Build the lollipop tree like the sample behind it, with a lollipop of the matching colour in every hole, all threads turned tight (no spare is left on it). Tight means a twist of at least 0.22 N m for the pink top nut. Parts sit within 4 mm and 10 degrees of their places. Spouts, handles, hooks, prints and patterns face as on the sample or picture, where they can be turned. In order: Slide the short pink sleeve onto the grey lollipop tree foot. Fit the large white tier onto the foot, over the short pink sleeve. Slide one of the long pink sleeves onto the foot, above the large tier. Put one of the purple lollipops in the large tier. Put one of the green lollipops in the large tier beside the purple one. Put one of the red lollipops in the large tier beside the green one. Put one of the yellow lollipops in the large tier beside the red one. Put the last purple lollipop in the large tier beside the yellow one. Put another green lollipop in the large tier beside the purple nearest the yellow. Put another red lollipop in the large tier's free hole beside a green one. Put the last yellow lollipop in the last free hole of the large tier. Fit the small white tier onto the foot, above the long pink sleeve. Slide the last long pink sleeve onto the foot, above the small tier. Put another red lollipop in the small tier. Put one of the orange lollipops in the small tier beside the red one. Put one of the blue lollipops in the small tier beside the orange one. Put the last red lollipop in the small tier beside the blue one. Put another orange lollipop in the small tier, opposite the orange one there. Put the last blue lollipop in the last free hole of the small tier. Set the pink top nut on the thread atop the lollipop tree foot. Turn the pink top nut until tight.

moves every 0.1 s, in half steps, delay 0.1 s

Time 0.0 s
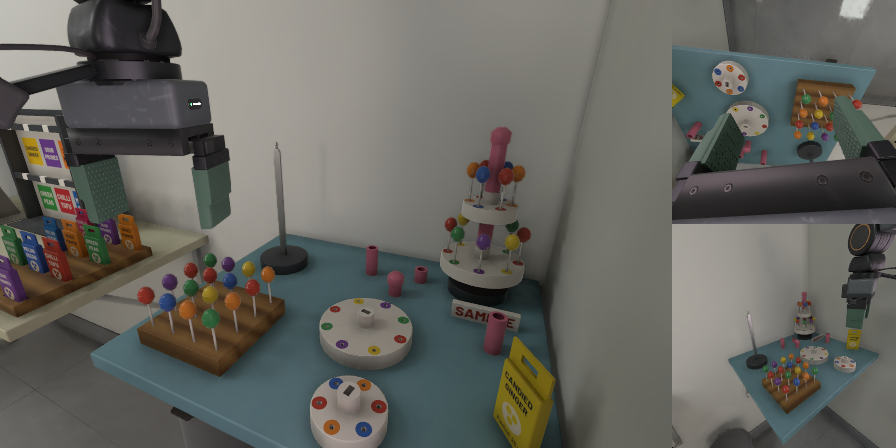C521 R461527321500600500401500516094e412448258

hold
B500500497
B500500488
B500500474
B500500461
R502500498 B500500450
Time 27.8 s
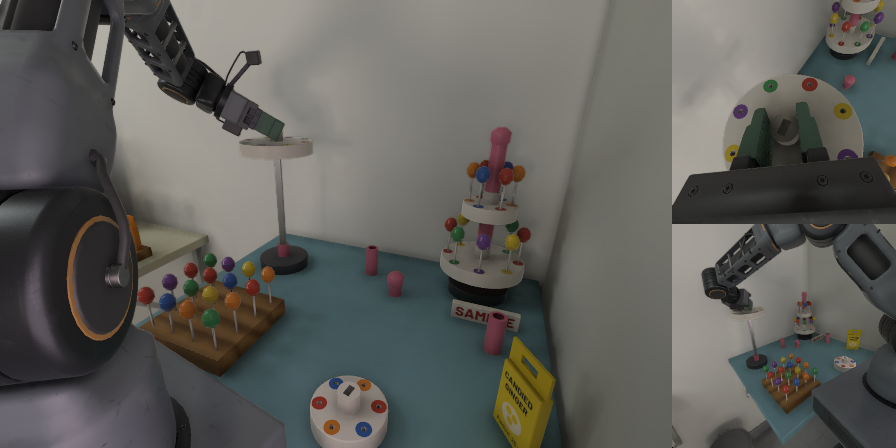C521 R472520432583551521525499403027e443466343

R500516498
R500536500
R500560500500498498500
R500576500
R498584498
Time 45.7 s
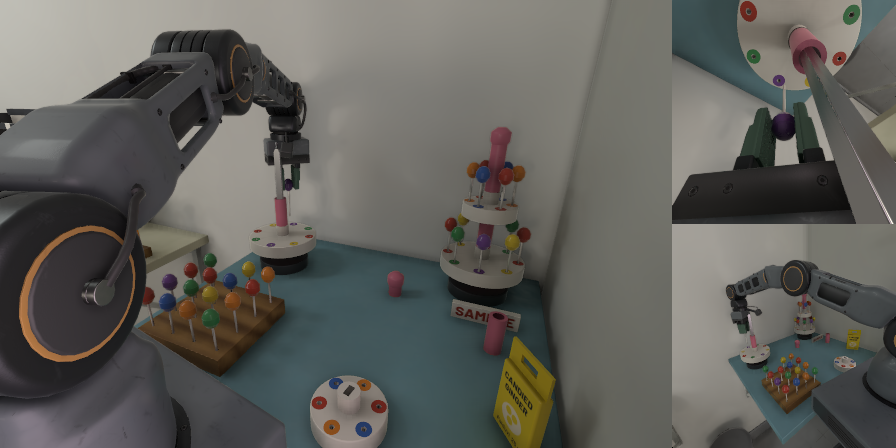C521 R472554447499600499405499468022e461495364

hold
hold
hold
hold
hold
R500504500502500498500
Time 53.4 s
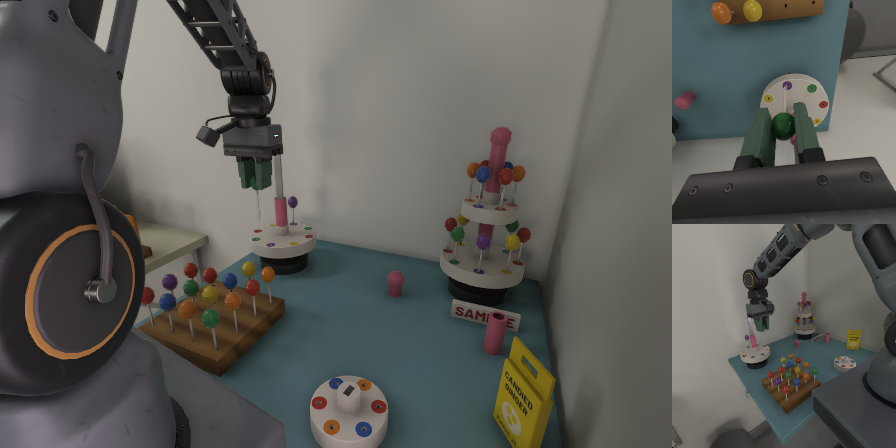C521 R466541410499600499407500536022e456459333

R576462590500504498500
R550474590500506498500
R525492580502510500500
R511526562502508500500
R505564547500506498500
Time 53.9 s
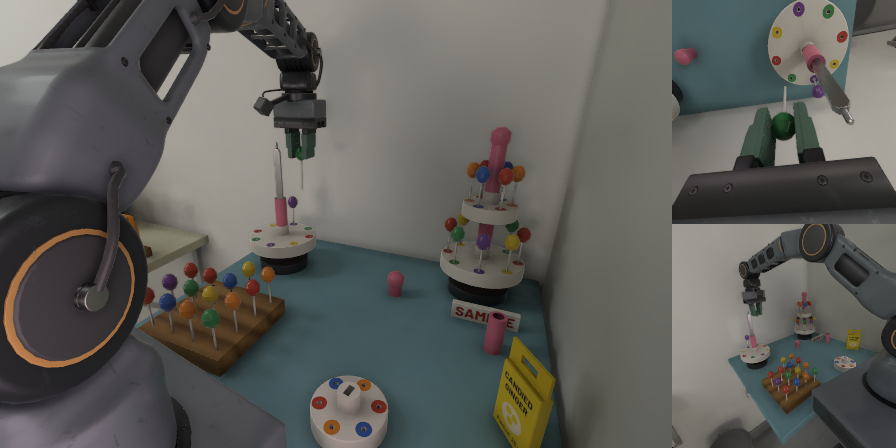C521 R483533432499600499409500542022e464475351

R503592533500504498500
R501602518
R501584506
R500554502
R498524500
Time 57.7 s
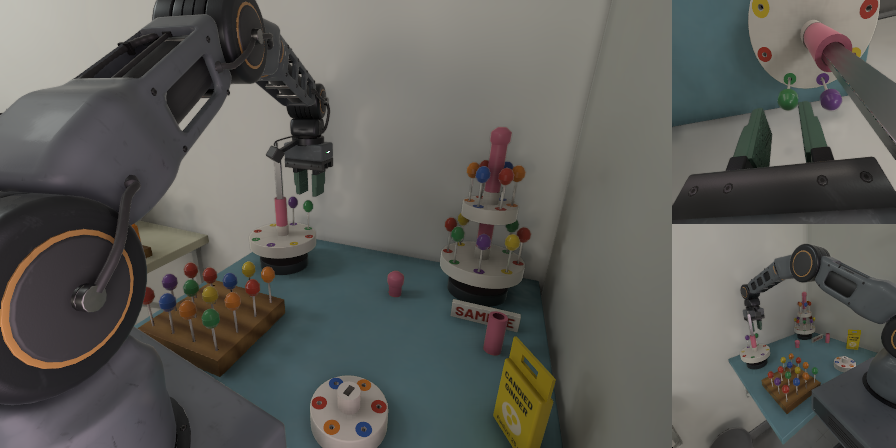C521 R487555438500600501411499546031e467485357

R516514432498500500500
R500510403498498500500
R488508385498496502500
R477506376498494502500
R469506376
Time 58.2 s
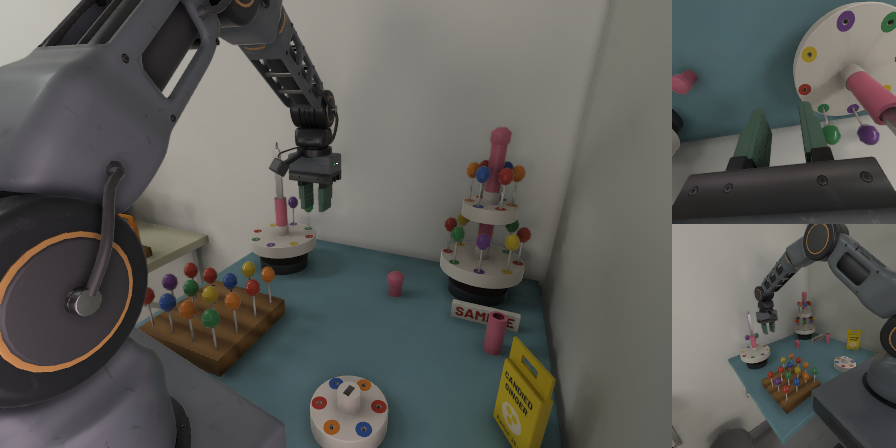C521 R490558418499600501410499545031e467470345

R458508381498496500500
R450512384
R438518392498498500500
R433522402
R439528419
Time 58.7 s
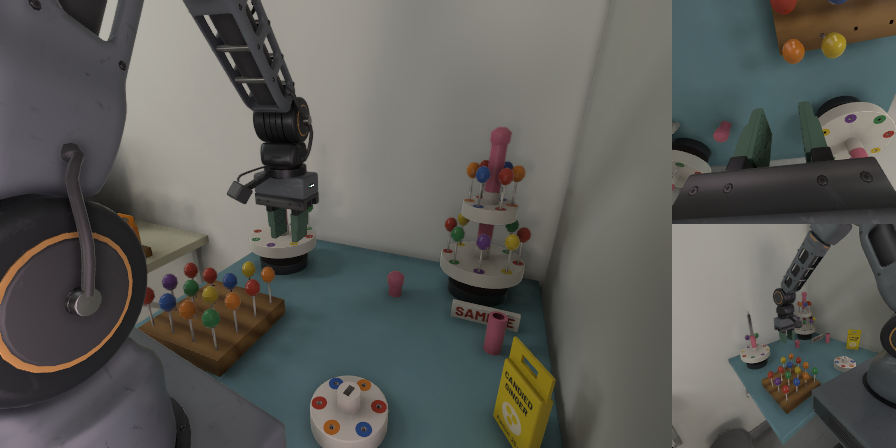C521 R478561386500600500409500542031e460455324

R452534437
R472536466
R488532486
R496520497
R500506500
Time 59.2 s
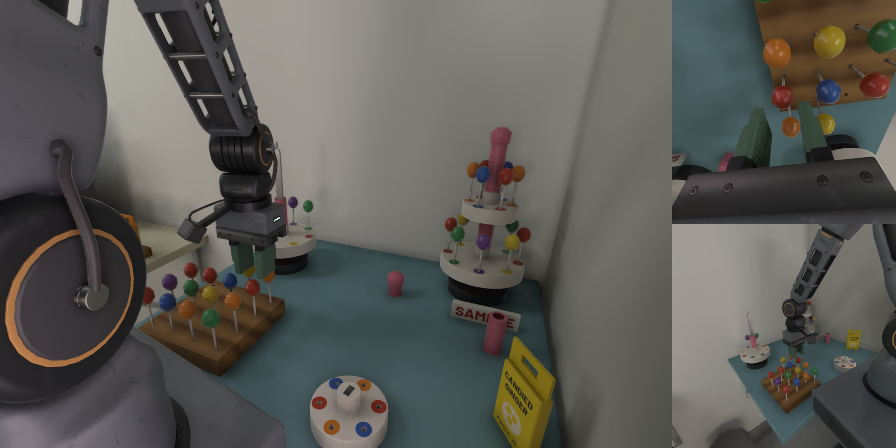C521 R467569372500600499409500542031e457453320

R500500500500498500500
hold
R500502500
R502514500
R502526500
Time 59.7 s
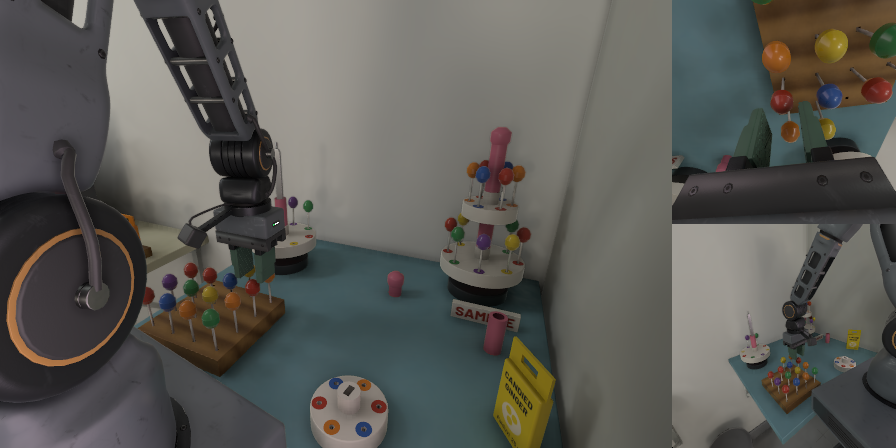C521 R467570372500600499409500541031e457453321

R500530502
R500526500
R500514500
hold
hold
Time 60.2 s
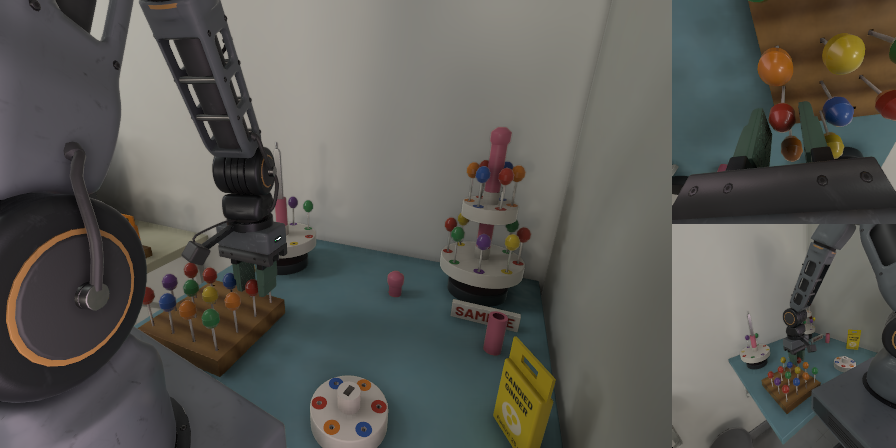C521 R468576372500600499409500541031e458455326

R500500500500500500485
hold
hold
hold
hold
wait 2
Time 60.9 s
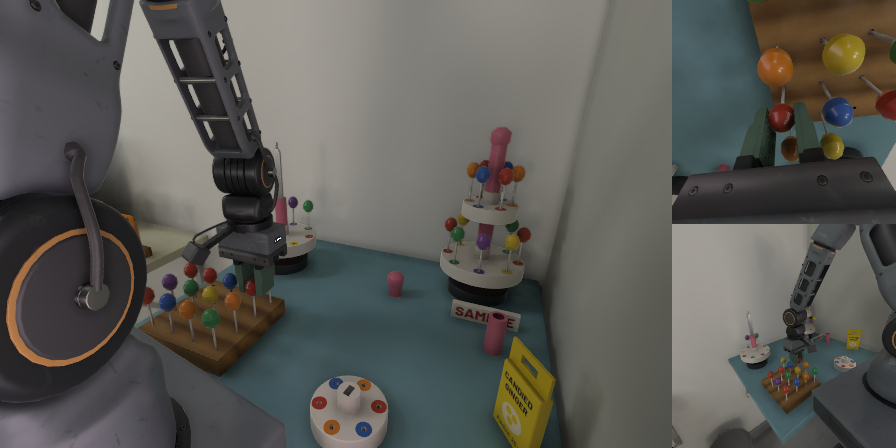C521 R467577372500600499409500541022e458455327

hold
R500480500
R500458500
R504430503500504500500
R511408510500508500500
R527398524500520500500
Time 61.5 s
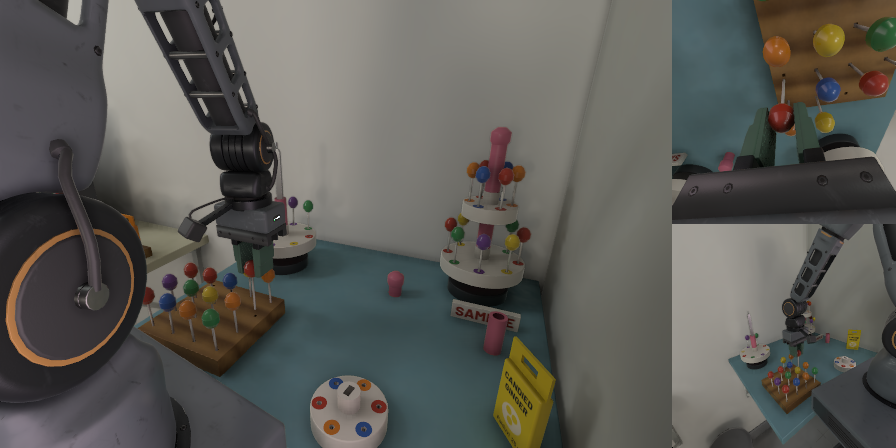C521 R468565372500600500410500543022e457452319

R543404540500536500500
R549426568498550500500
R548450590498560500500
R541480609500564500500
R534502618500562500500
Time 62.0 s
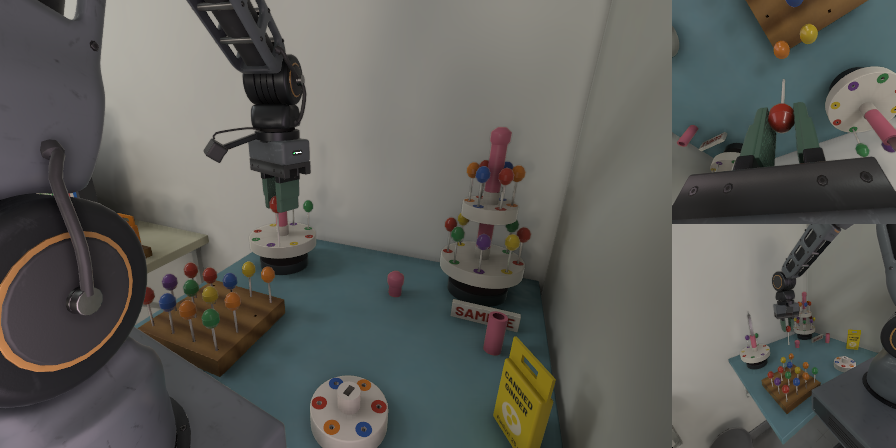C521 R479545389500600499434500576022e458452317

R529518623500552500500
R529526625502540500500
R526534619502530500500
R522540602502524500500
R513542568502514498500
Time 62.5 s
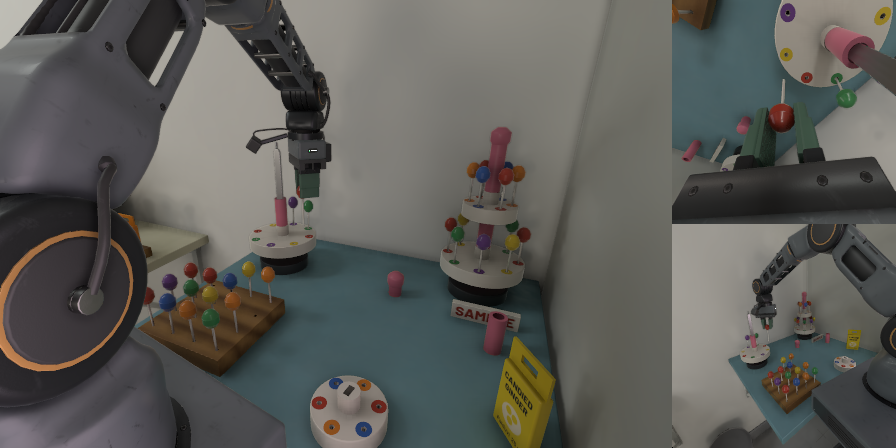C521 R487551421499600499469501595022e465468343

R507536535502506498500
R502522512
hold
R500502502500500500500
hold
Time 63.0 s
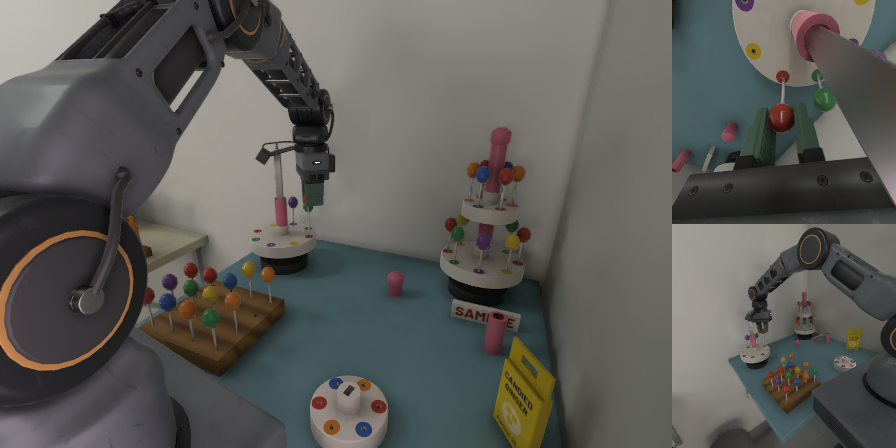C521 R488557428499600500474500597022e467477352

R500500500
hold
R500504500498500500500
R500508500496500499500
R500510500496500499500
R500512498
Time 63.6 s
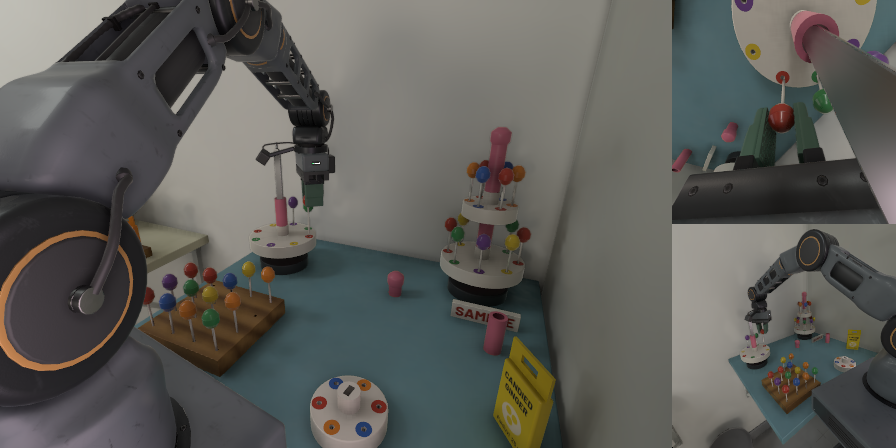C521 R488558428500600498474502597022e467478353

R500512500
R500510500
R500510500
R500512500
R500512500
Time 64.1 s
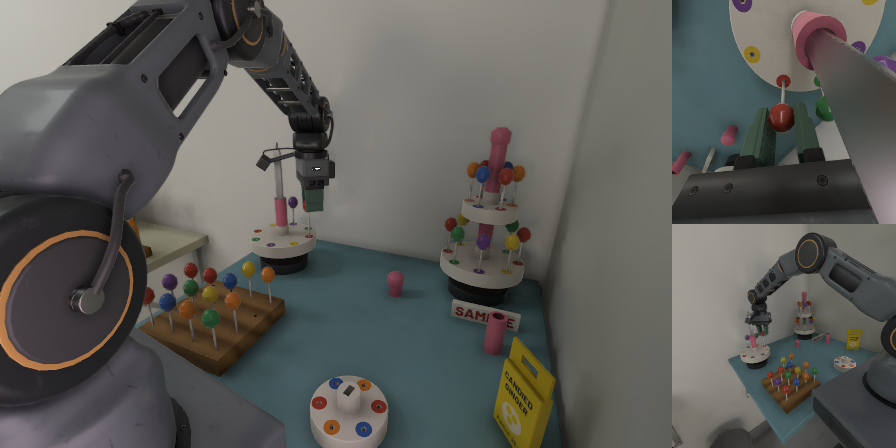C521 R488561428500600497474503597022e468479354

R500510500
R498510498
R498510498500500498500
R498506498503500494500
R498500500503500494510
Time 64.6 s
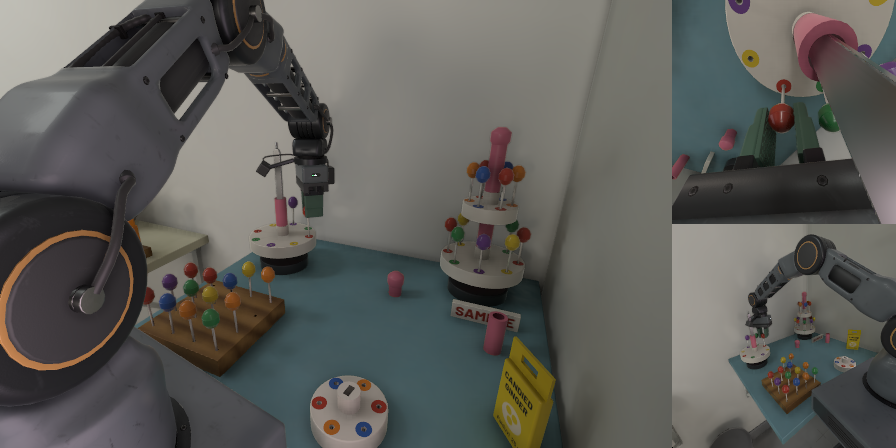C521 R488564428500600497474503597022e468480354

R498498500503500496509
R498500500
hold
hold
hold
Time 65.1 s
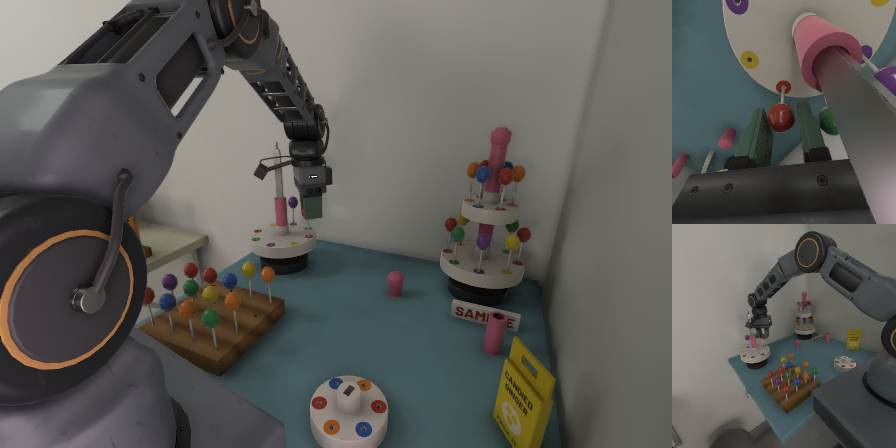C521 R487564428503600499474502597031e467479353

hold
hold
R500480500
R500458498500502500500
R497446490500510500500
R493448477500522500500
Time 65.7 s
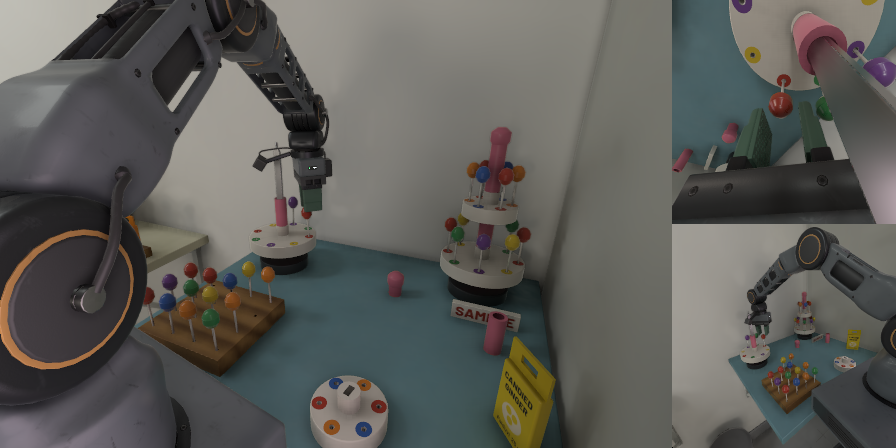C521 R487559427503600499476502597031e466477352

R484470455500538500500
R473494432500548502500
R457512405500540502500
R443522389502528502500
R434528384502526502500
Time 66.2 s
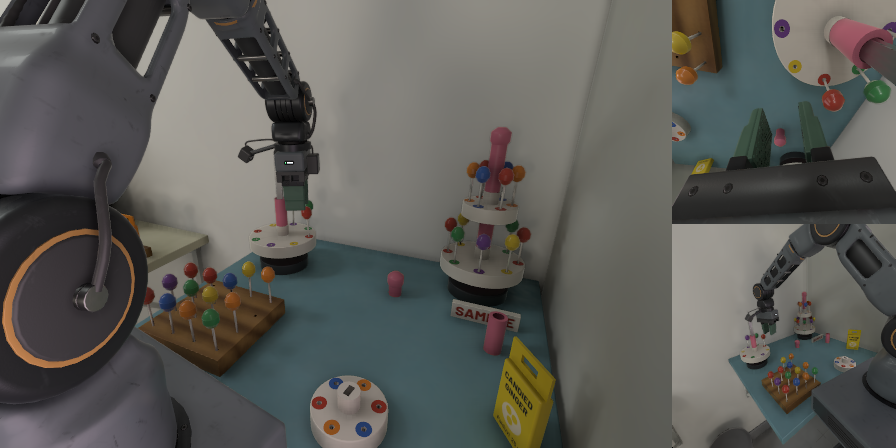C521 R480555410502600499509501600031e463465340

R433536390499528504500
R436544408499534504500
R445550432500538502500
R465548461500528502500
R486540484500512502500
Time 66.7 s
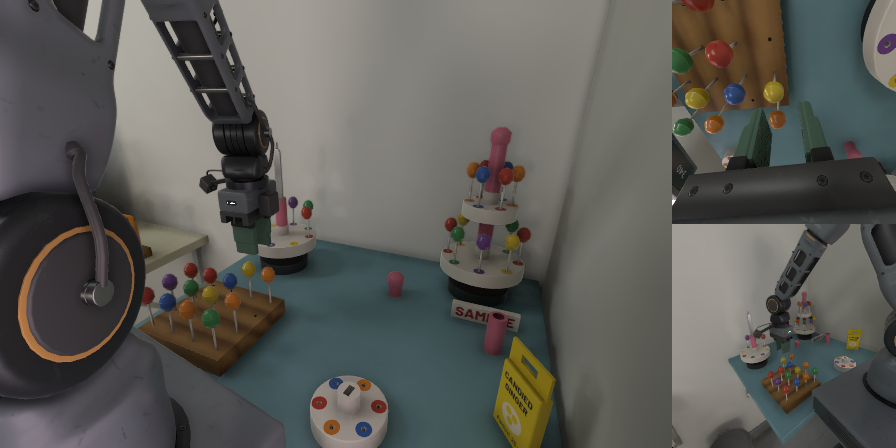C521 R463566385500600499538500592031e456455327

R497524495
hold
R500500500500500500500
hold
hold
R500512500
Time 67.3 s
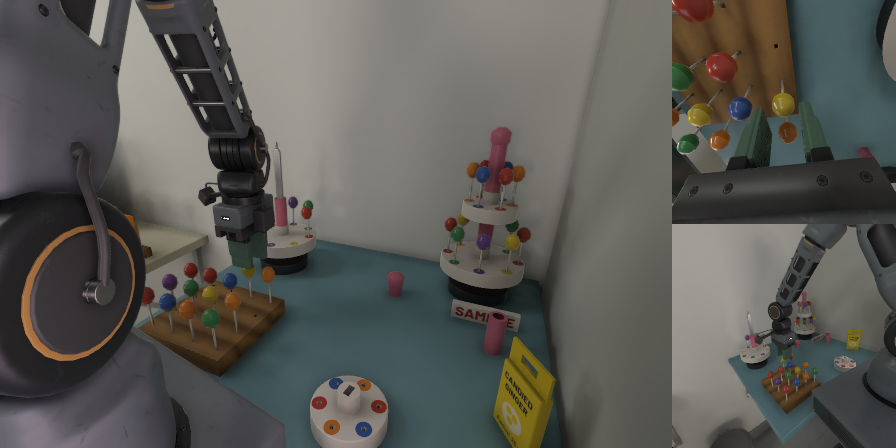C521 R463570384500600499541501591031e456456329

R500526500
R500530500
R500526500
R500516500
hold
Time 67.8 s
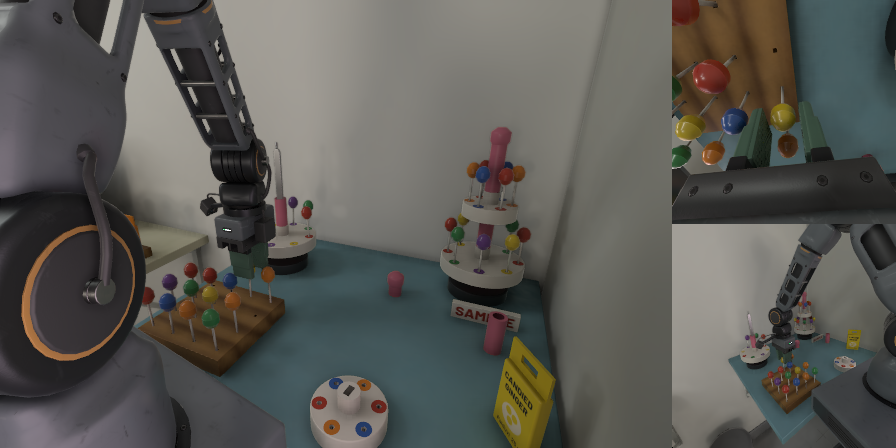C521 R462576384500600499541501591031e456459333

hold
R500500500500500500485
hold
hold
hold
hold
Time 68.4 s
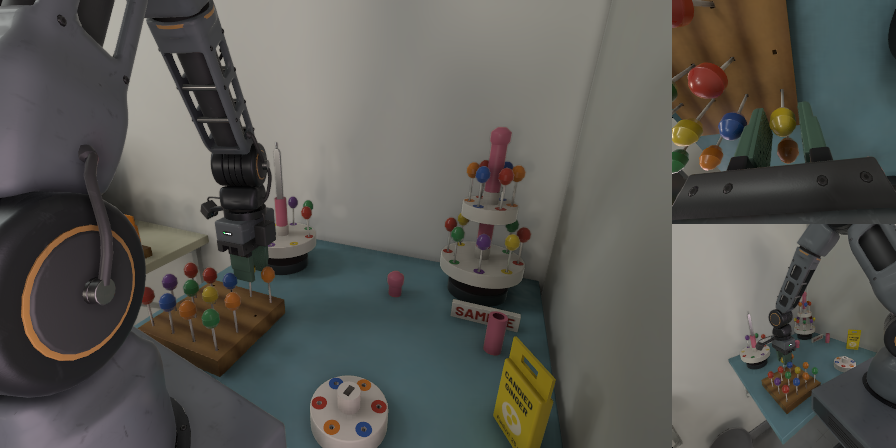C521 R462577384500600499541501591025e456459333

hold
hold
hold
R500482500
R502464500
R502444502
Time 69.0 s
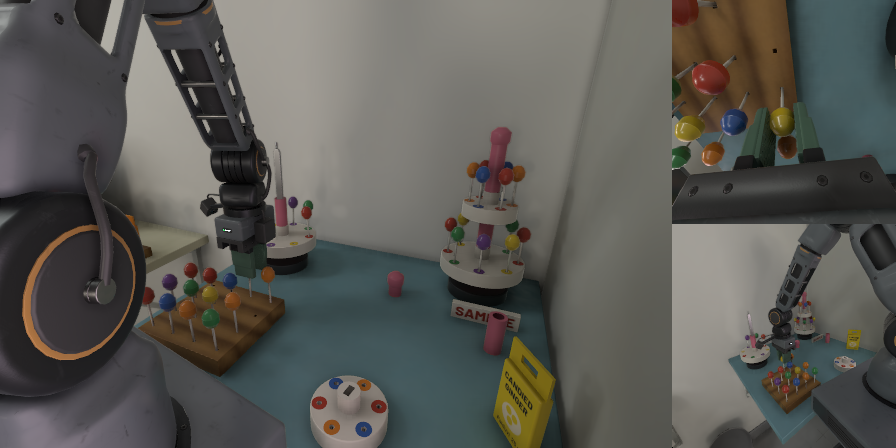C521 R462574384500600499541501591022e456458332

R501432508
R501434524
R502448541
R513466562
R527478581
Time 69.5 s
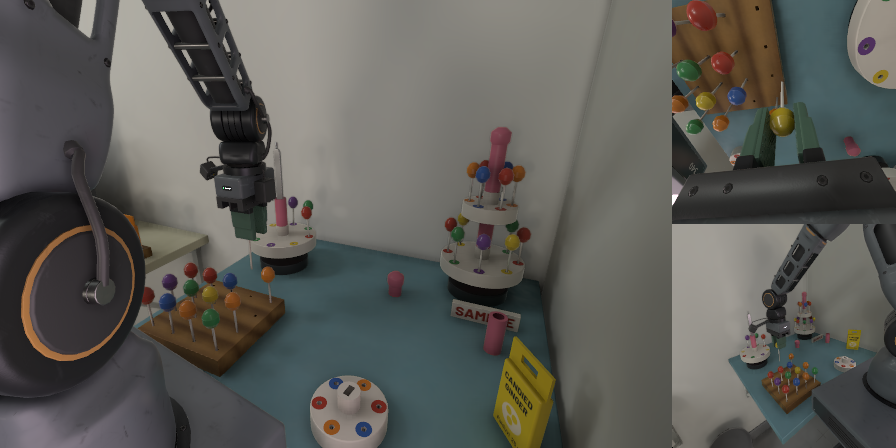C521 R463559391500600499541501591022e455455325

R546486591
R558490591
R558492577
R550498560
R531506537
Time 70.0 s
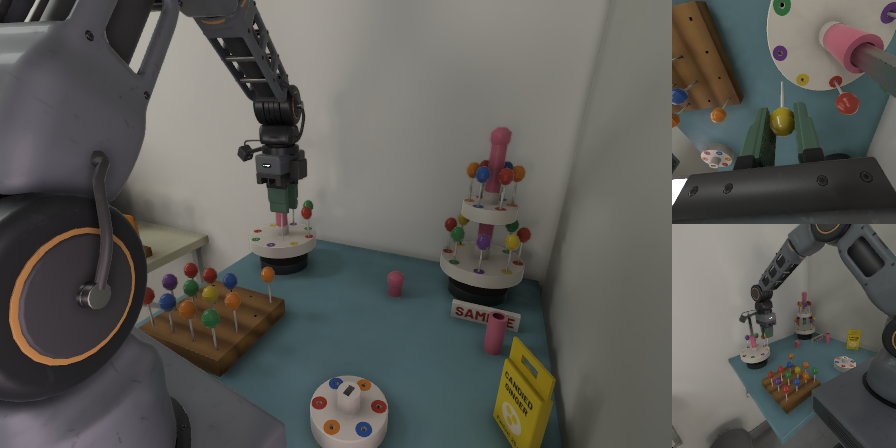C521 R476555413499600499541501591022e461464340

R516512518
R505510507
hold
hold
hold
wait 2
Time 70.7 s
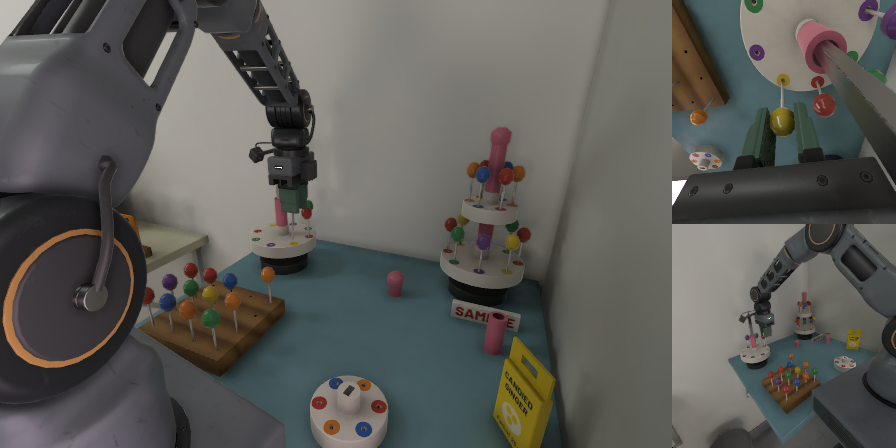C521 R479557417500600499541501591022e463468344

R502504500502500498500
R502508500
R500510500500500498500
R500512498500500498500
R500512498
R500512500
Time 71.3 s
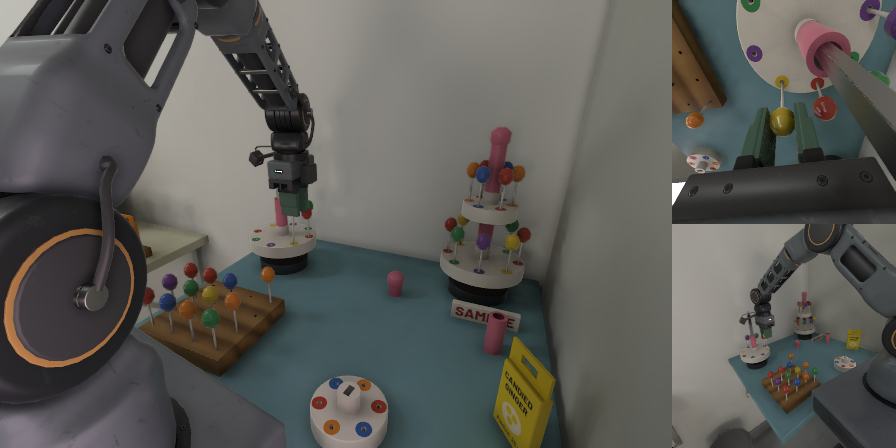C521 R479559417501600500541499591022e463468344

R500512500
R500510500
R500510500
R500512500
R500510500
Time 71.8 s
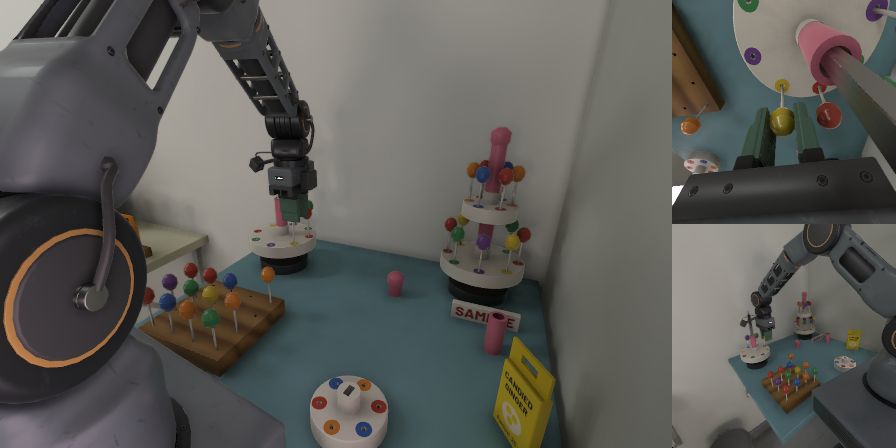C521 R479562417501600500541499591022e463469346

R500508498502500498500
R498504498503500494500
R496502499503500494510
R496500499503500496509
hold
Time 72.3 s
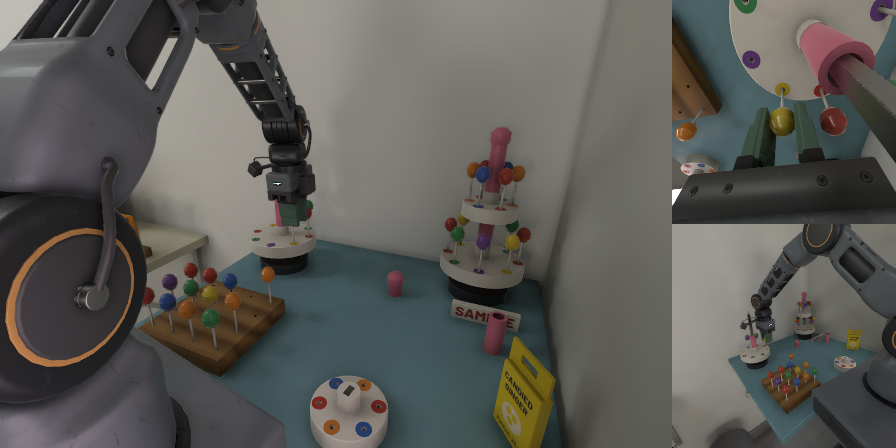C521 R479564417504600502541496591022e462469346

hold
hold
hold
hold
hold
R502484500
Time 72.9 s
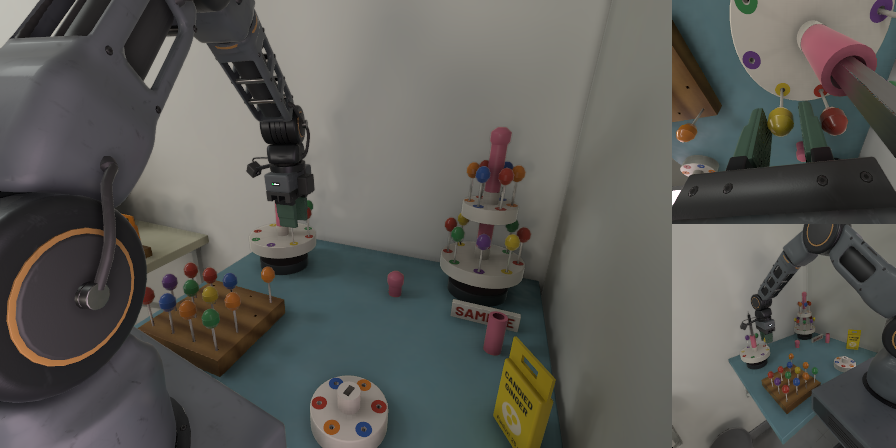C521 R479564417505600503541496591031e462469345

R500466498
R497450494
R494446487
R486466472498500500500
R476494456
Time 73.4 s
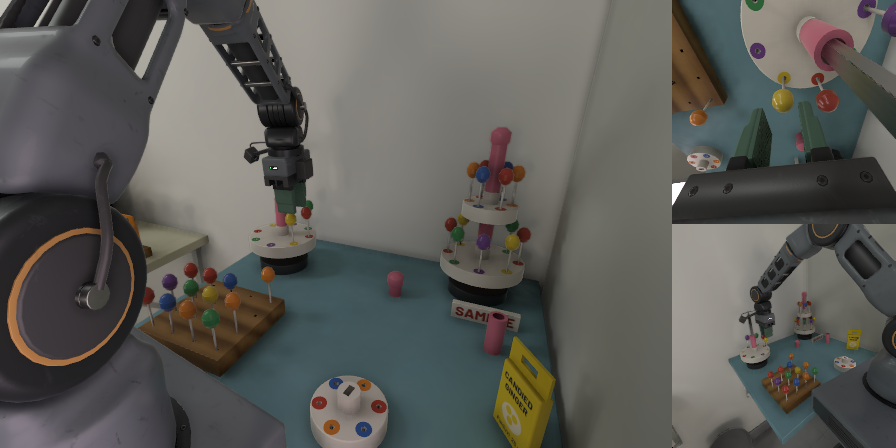C521 R478555416505600503541495591031e461465341

R456516439498500502500
R437526429497500504500
R422524422
R412520423497500504500
R404518424
